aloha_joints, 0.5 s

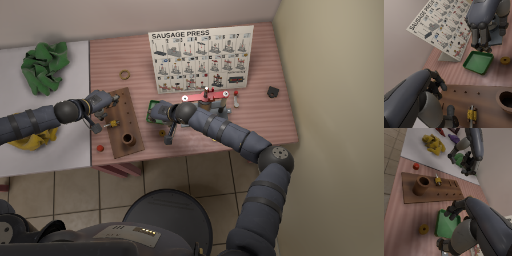R joints 60 22 -91 85 69 -39 -10, 491 40 863, -1 0 -100, 29 96 -1, 49, tips 15 15 125, 24 79 125, 6 79 125, -10 41 66, -22 39 59. L joints 65 62 -99 107 43 -33 40, 500 241 892, 0 0 -100, -88 47 0, 21, tips 17 -22 107, 17 -71 108, 7 -44 74, -10 -40 66, -22 -39 59. Torso joints 798. Base. Camera 208 -124 1869, 26 4 -96, 15 -99 0
[1.139, 1.085, -1.722, 1.872, 0.746, -0.571, 0.701, 0.21, 0.017, -0.022, 0.107, 0.017, -0.071, 0.108, 0.007, -0.044, 0.074, -0.010, -0.040, 0.066, -0.022, -0.039, 0.059, 1.054, 0.387, -1.595, 1.486, 1.212, -0.689, -0.173, 0.51, 0.015, 0.015, 0.125, 0.024, 0.079, 0.125, 0.006, 0.079, 0.125, -0.010, 0.041, 0.066, -0.022, 0.039, 0.059, 0.798, 0.000, 0.000, 0.000]

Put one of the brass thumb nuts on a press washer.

[1.139, 1.084, -1.722, 1.872, 0.745, -0.573, 0.702, 0.21, 0.017, -0.022, 0.107, 0.017, -0.071, 0.108, 0.007, -0.044, 0.074, -0.010, -0.040, 0.066, -0.021, -0.040, 0.059, 0.945, 0.336, -1.636, 1.384, 1.166, -0.584, -0.243, 0.51, 0.015, 0.015, 0.125, 0.024, 0.079, 0.125, 0.006, 0.079, 0.125, -0.010, 0.041, 0.065, -0.021, 0.039, 0.059, 0.799, 0.000, 0.000, 0.000]
